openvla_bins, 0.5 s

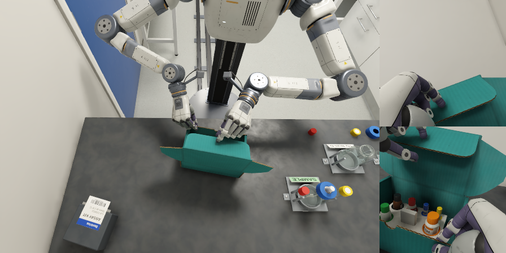R 22 1 833, 44 64 63, -18 75 -63, 0, tips 16 40 124, 17 51 126, 6 45 63, -10 43 56, -22 42 51. L 95 32 683, -55 78 30, 12 -28 95, 18, tips 15 -25 124, 15 -73 124, 6 -44 69, -10 -41 60, -22 -41 54. Base. Camera 1638, 1 -46 -89

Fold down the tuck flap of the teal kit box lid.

128 128 128 128 128 128 0 128 128 128 128 128 128 128 128 128 128 128 128 128 128 128 129 127 139 148 132 127 38 128 126 129 129 133 129 128 128 131 128 128 132 128 128 130 128 128 128
